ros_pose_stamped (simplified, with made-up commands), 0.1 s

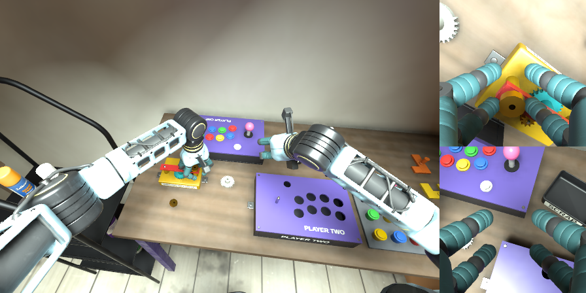R 492 -209 218, 65 4 -75, 6 -100 0, 33, tips 19 -25 131, 19 24 131, -19 24 131, -19 -24 131. L 522 21 83, 0 1 -100, -39 92 0, 19, tips 18 18 131, 19 -17 131, -19 -20 132, -19 19 132. Base. Head -7 50. Camera 130 -10 680, 63 -8 -77, -12 -99 0
right_pose: {position: {x: 0.4921, y: -0.2095, z: 0.2179}, orientation: {x: -0.936, y: -0.028, z: -0.350, w: 0.011}}
right_gripper: {position: 0.0325}
right_thumb: {thumb_x: 0.0186, thumb_y: -0.0245, thumb_z: 0.1314}
right_index: {index_x: 0.0186, index_y: 0.0242, index_z: 0.1312}
right_middle: {middle_x: -0.0186, middle_y: 0.0241, middle_z: 0.1309}
right_ring: {ring_x: -0.0186, ring_y: -0.0243, ring_z: 0.1314}
left_pose: {position: {x: 0.5222, y: 0.0210, z: 0.0827}, orientation: {x: -0.199, y: 0.980, z: 0.002, w: 0.002}}
left_gripper: {position: 0.0190}
left_thumb: {thumb_x: 0.0185, thumb_y: 0.0178, thumb_z: 0.1309}
left_index: {index_x: 0.0186, index_y: -0.0174, index_z: 0.1313}
left_middle: {middle_x: -0.0186, middle_y: -0.0195, middle_z: 0.1319}
left_ring: {ring_x: -0.0186, ring_y: 0.0189, ring_z: 0.1319}
base: {forward: 0.0000, left: 0.0000, turn_left: 0.000}
head: {pan: -0.120, tilt: 0.879}

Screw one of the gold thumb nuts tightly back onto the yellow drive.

right_pose: {position: {x: 0.4919, y: -0.2096, z: 0.2179}, orientation: {x: -0.936, y: -0.028, z: -0.350, w: 0.011}}
right_gripper: {position: 0.0327}
right_thumb: {thumb_x: 0.0186, thumb_y: -0.0246, thumb_z: 0.1314}
right_index: {index_x: 0.0186, index_y: 0.0243, index_z: 0.1311}
right_middle: {middle_x: -0.0186, middle_y: 0.0239, middle_z: 0.1316}
right_ring: {ring_x: -0.0186, ring_y: -0.0244, ring_z: 0.1313}
left_pose: {position: {x: 0.5217, y: 0.0336, z: 0.0824}, orientation: {x: 0.148, y: 0.989, z: 0.003, w: -0.002}}
left_gripper: {position: 0.0192}
left_index: {index_x: 0.0186, index_y: -0.0174, index_z: 0.1312}
left_middle: {middle_x: -0.0186, middle_y: -0.0125, middle_z: 0.1299}
left_ring: {ring_x: -0.0186, ring_y: 0.0137, ring_z: 0.1303}
base: {forward: 0.0000, left: -0.0002, turn_left: 0.000}
